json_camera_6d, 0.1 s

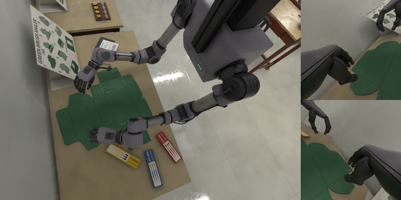R -380 -61 882, -37 73 57, -32 48 -82, 30, tips 15 24 124, 22 69 126, 5 69 125, -13 69 122, -33 71 109. L -274 178 798, -64 24 73, 76 37 54, 31, tips 15 -24 125, 22 -69 126, 5 -69 125, -13 -70 122, -33 -70 109. Base. Camera 1718, 17 -39 -91
{"right": {"position": [-0.380, -0.061, 0.882], "rotation": [0.871, 0.488, -0.054, -0.318, 0.476, -0.820], "gripper": 0.030, "thumb": [0.015, 0.024, 0.124], "index": [0.022, 0.069, 0.126], "middle": [0.005, 0.069, 0.125], "ring": [-0.013, 0.069, 0.122], "little": [-0.033, 0.071, 0.109]}, "left": {"position": [-0.274, 0.178, 0.798], "rotation": [0.142, -0.899, 0.415, 0.757, 0.369, 0.539], "gripper": 0.031, "thumb": [0.015, -0.024, 0.125], "index": [0.022, -0.069, 0.126], "middle": [0.005, -0.069, 0.125], "ring": [-0.013, -0.070, 0.122], "little": [-0.033, -0.070, 0.109]}, "base": [0.000, 0.000, 0.000]}

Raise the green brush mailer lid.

{"right": {"position": [-0.379, -0.059, 0.882], "rotation": [0.871, 0.489, -0.055, -0.319, 0.476, -0.820], "gripper": 0.030, "thumb": [0.015, 0.024, 0.124], "index": [0.023, 0.069, 0.126], "middle": [0.005, 0.069, 0.125], "ring": [-0.013, 0.070, 0.122], "little": [-0.033, 0.071, 0.109]}, "left": {"position": [-0.273, 0.180, 0.797], "rotation": [0.143, -0.898, 0.415, 0.758, 0.369, 0.538], "gripper": 0.031, "thumb": [0.015, -0.023, 0.125], "index": [0.023, -0.069, 0.126], "middle": [0.005, -0.069, 0.125], "ring": [-0.013, -0.070, 0.122], "little": [-0.033, -0.071, 0.109]}, "base": [0.002, 0.046, -0.058]}
